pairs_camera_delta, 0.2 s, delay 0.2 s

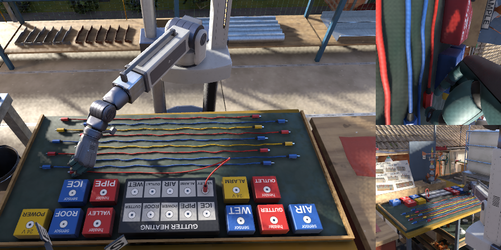R -398 157 927, -75 58 30, 35 75 -57, 7, tips 15 28 122, 15 65 122, 6 36 87, -9 31 78, -18 32 70. Base. Camera 849, 0 -64 -77

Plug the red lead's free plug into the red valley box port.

position x=+0 y=+7 z=+8 rotation rx=+0.0 ry=+0.0 rz=+0.0 thumb thumb_x=+0 thumb_y=+0 thumb_z=+0 index index_x=+0 index_y=+0 index_z=+0 middle middle_x=+0 middle_y=+0 middle_z=+0 ring ring_x=+0 ring_y=+0 ring_z=-1 little little_x=+0 little_y=+0 little_z=+1 | base forward=+0 left=+0 turn_left=+0.0
